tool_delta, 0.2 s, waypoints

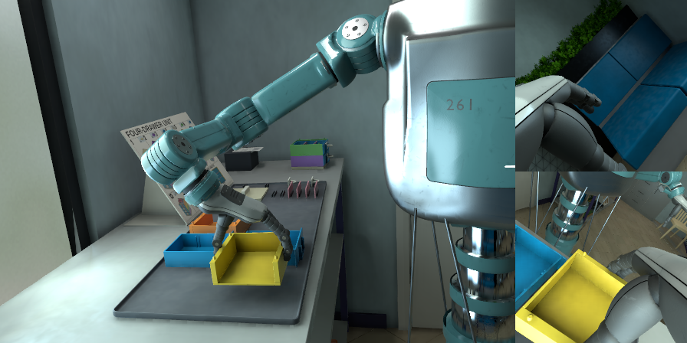R -40 310 689, 4 98 20, 98 0 -20, 96, tips 16 -16 121, 21 110 121, 4 110 124. L 460 302 383, -22 91 -36, 48 42 77, 96, tips 15 12 123, 21 -106 124, 4 -106 125. Base. Camera 1184, -2 23 97, 100 9 0

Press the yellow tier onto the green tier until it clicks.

R508519464500500501500t498537503i499472505m500478502 L500500500499500500500 B500500500
